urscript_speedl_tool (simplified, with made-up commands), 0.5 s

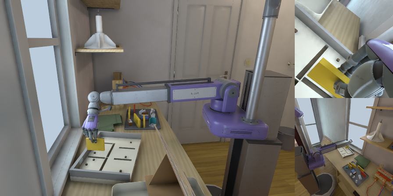R -280 527 892, 2 100 1, -3 1 -100, 10, tips 15 35 122, 23 60 122, 6 58 123, -8 29 71, -17 31 63. Base. Camera 1471, 0 30 95, 100 -1 0

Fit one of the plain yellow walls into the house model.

speedl(in_tool([-0.001, -0.001, 0.077, -0.03, 0.00, 0.00]), a=5)
rq_move(255)
set_thumb([0.000, 0.000, 0.000])
set_index([0.000, 0.000, 0.000])
set_middle([0.000, 0.000, 0.000])
set_ring([0.000, 0.000, 0.000])
set_little([0.000, 0.000, 0.000])
set_base([0.000, 0.000, 0.000])
